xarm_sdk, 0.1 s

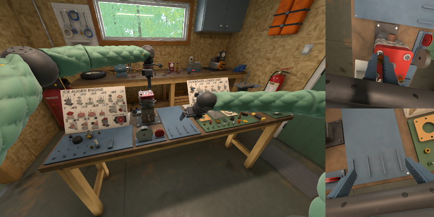R 647 -337 126, 57 0 -82, -1 -100 0, 106. L 894 -132 266, 0 0 -100, -100 10 0, 12. Base. Camera 150 -29 518, 83 -22 -50, -26 -97 0
right.set_servo_cartesian([647.4, -337.0, 125.8, 179.9, -35.0, -0.3])
right.set_gripper_position(816)
left.set_servo_cartesian([893.9, -131.8, 266.5, 179.8, 0.0, -95.5])
left.set_gripper_position(93)
base.move(0.0, 0.0, 0.0)

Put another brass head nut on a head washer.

left.set_servo_cartesian([893.2, -132.4, 259.9, 179.8, 0.0, -95.5])
left.set_gripper_position(48)
base.move(0.0, 0.1, 0.0)
